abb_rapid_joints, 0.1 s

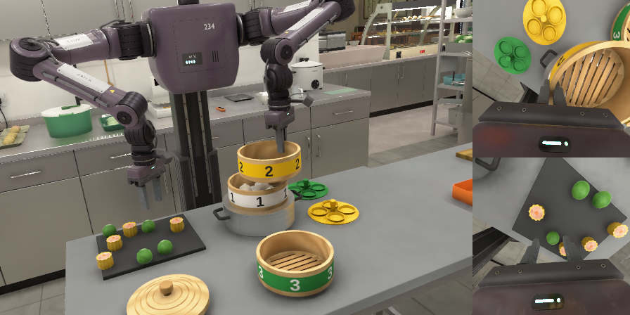R joints 87 64 -123 122 -59 -19 -77, 321 -259 115, 0 0 -100, 64 -77 -1, 48. L joints 105 38 -120 120 -67 0 27, 382 142 213, 0 1 -100, 60 -80 -1, 7. Torso joints 878. Base. Camera 1375 -389 584, -88 34 -33, 38 92 -8
T_ROB_R: MoveAbsJ [87.1,64.1,-123.5,122.3,-58.9,-19.3,-76.6], vmax, fine, tool0;
T_ROB_R: g_MoveTo 47.9;
T_ROB_L: MoveAbsJ [104.8,37.7,-120.0,120.4,-66.5,-0.4,26.5], vmax, fine, tool0;
T_ROB_L: g_MoveTo 7.3;
Set_torso [878.4];
Set_base [0.0,0.0,0.0];

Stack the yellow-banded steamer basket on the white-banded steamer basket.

T_ROB_R: MoveAbsJ [86.6,65.9,-124.5,121.2,-57.3,-19.7,-79.7], vmax, fine, tool0;
T_ROB_L: MoveAbsJ [103.4,35.5,-120.1,123.8,-65.4,-3.0,26.2], vmax, fine, tool0;
T_ROB_L: g_MoveTo 0.0;
Set_torso [877.4];
